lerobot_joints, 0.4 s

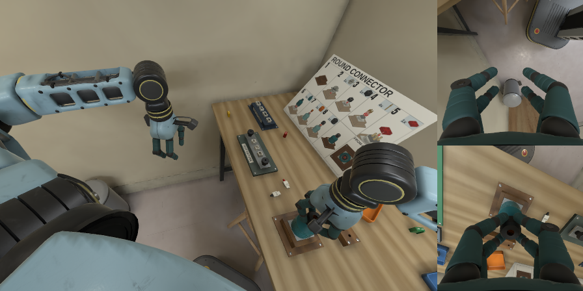R joints 77 46 -78 131 85 -98 21, 338 -116 923, 0 0 -100, 45 89 0, 7, tips 19 -10 130, 19 13 130, -19 14 130, -19 -13 130. L joints -21 97 24 132 97 -88 62, 346 313 951, 0 0 -100, -96 -29 0, 40, tips 18 28 131, 19 -28 131, -19 -28 131, -19 28 131. Torso joints 658. Base. Camera 120 36 1354, 57 29 -77, 45 -89 0
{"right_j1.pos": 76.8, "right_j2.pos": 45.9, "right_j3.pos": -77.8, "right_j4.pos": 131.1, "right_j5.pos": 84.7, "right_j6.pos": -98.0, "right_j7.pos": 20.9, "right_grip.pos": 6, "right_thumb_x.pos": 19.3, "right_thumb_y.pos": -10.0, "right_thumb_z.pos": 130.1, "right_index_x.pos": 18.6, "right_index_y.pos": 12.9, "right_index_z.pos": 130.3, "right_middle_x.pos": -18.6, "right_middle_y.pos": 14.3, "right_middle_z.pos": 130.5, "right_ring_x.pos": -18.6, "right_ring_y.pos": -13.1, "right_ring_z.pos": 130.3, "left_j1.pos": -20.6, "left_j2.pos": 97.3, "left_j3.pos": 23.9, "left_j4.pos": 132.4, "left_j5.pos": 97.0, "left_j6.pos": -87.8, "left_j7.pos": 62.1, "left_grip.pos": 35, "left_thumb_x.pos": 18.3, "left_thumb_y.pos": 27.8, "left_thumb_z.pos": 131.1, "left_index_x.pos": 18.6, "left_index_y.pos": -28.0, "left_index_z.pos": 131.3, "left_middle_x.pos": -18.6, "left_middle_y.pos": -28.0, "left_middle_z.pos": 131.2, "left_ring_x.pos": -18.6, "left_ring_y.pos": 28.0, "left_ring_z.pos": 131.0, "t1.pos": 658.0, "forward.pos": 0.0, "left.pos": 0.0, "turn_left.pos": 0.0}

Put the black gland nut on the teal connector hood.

{"right_j1.pos": 75.2, "right_j2.pos": 45.8, "right_j3.pos": -76.8, "right_j4.pos": 130.9, "right_j5.pos": 83.9, "right_j6.pos": -98.6, "right_j7.pos": 81.8, "right_grip.pos": 0, "right_thumb_x.pos": 18.3, "right_thumb_y.pos": -1.6, "right_thumb_z.pos": 126.5, "right_index_x.pos": 18.6, "right_index_y.pos": -1.0, "right_index_z.pos": 124.6, "right_middle_x.pos": -18.6, "right_middle_y.pos": -1.3, "right_middle_z.pos": 123.8, "right_ring_x.pos": -18.6, "right_ring_y.pos": 1.7, "right_ring_z.pos": 123.6, "left_j1.pos": -20.8, "left_j2.pos": 97.6, "left_j3.pos": 23.9, "left_j4.pos": 132.3, "left_j5.pos": 97.1, "left_j6.pos": -87.5, "left_j7.pos": 62.1, "left_grip.pos": 35, "left_thumb_x.pos": 18.3, "left_thumb_y.pos": 27.6, "left_thumb_z.pos": 131.1, "left_index_x.pos": 18.6, "left_index_y.pos": -28.0, "left_index_z.pos": 131.3, "left_middle_x.pos": -18.6, "left_middle_y.pos": -27.9, "left_middle_z.pos": 131.2, "left_ring_x.pos": -18.6, "left_ring_y.pos": 28.0, "left_ring_z.pos": 131.0, "t1.pos": 658.4, "forward.pos": 0.0, "left.pos": 0.0, "turn_left.pos": 0.0}
